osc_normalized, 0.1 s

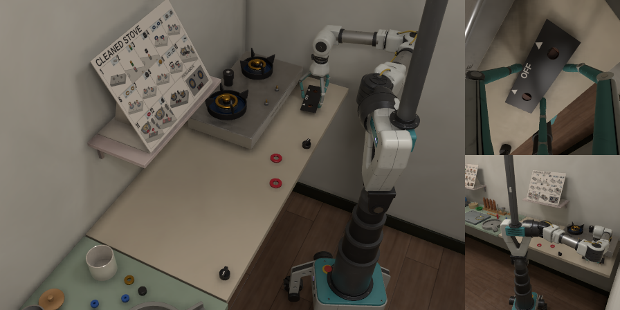R 156 -624 21, 0 0 -100, -96 27 0, 91, tips 0 -52 199, 44 27 199, -45 27 199. Base. Camera 458 1172 1434, 3 -71 -70, -100 -4 0

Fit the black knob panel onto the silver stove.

[0.006, 0.000, 0.043, 0.000, 0.000, 0.000, 0.13, 0.000, 0.000, 0.000, 0.000, 0.000, 0.000, 0.000, 0.000, 0.000, 0.000, 0.000, 0.000]
